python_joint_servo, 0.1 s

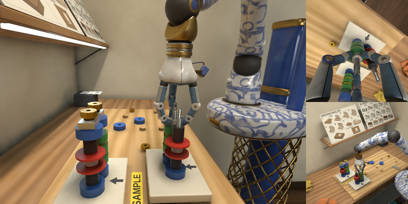R joints -43 34 -24 91 15 58 -59, 509 221 152, 0 0 -100, 28 96 0, 27, tips 0 -21 147, 19 11 146, -19 11 147. Torso joints 525. Base. Camera 713 600 300, -35 -91 -25, -94 35 4
arm.servo_j([-0.755, 0.596, -0.417, 1.594, 0.269, 1.008, -1.027])
arm.gripper.move(0.027)
arm.move_thumb(0.000, -0.021, 0.147)
arm.move_index(0.019, 0.011, 0.146)
arm.move_middle(-0.019, 0.011, 0.147)
torso.move(0.525)
base.move(0.000, 0.000, 0.000)

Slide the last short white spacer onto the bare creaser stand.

arm.gripper.move(0.029)
arm.move_thumb(0.000, -0.023, 0.147)
arm.move_index(0.020, 0.011, 0.147)
arm.move_middle(-0.020, 0.012, 0.147)
